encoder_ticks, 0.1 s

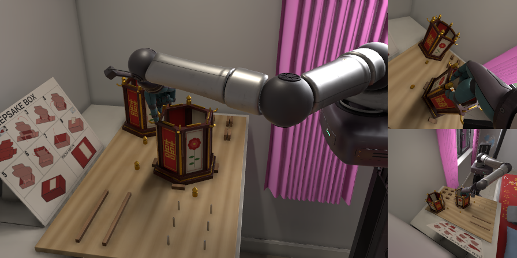R joints -48 88 -90 75 48 75 70, 616 -26 227, -2 -10 -99, -3 -99 10, 17, tips 14 24 124, 15 69 125, 6 42 67, -10 41 60, -22 40 55. Torso joints 830. Base. Camera 382 906 696, 12 -87 -48, -99 -13 0
1497,3049,1020,2898,2595,2899,2850,17,14,24,124,15,69,125,6,42,67,-10,41,60,-22,40,55,830,0,0,2048

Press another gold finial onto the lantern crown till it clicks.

1498,3050,1020,2898,2596,2899,2850,17,15,24,125,15,69,125,6,43,71,-10,40,63,-22,40,57,830,0,0,2048
